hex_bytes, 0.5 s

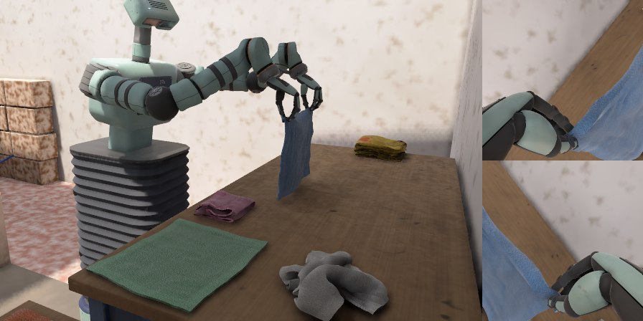R 131 153 1100, 0 100 1, 95 1 -30, 3, tips 13 32 105, 18 49 105, 3 47 105. L 236 151 1330, 0 100 0, -86 0 52, 4, tips 13 -31 105, 18 -47 105, 4 -48 105. Base. Camera 1214, 0 25 97, 100 -1 0

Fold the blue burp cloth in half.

81D7F67F47FD7F9800FAC8008008008008008008008008007E68117FA805807800FD88008008008008008008008008007FF804801
